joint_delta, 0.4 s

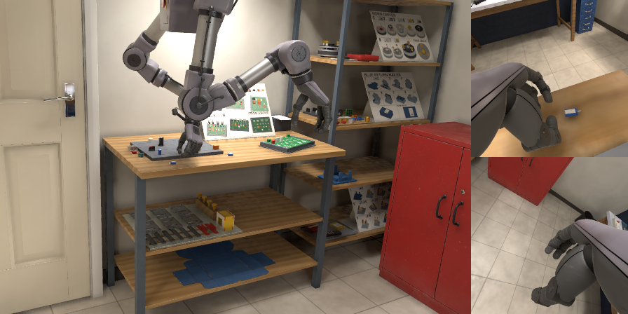R joints -15 3 140 0 -100 0, 313 -288 283, -21 -6 -98, 98 0 -21, 60, tips 15 9 125, 24 84 126, 5 84 125, -14 85 122, -36 84 110. L joints -42 22 104 58 -74 -74, 24 276 34, -43 -3 -90, -28 96 10, 11, tips 16 -28 109, 22 -64 110, 5 -44 74, -11 -40 66, -27 -38 60. Torso joints 659. Base. Camera -269 -1559 564, 27 92 -27, 96 -26 6

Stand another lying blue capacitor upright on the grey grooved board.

R501498500499500499501t500500500i500500500m500499500r500501500l500500500 L505494491495501494501t500500500i500499500m500500501r500500500l500500501 B500500500
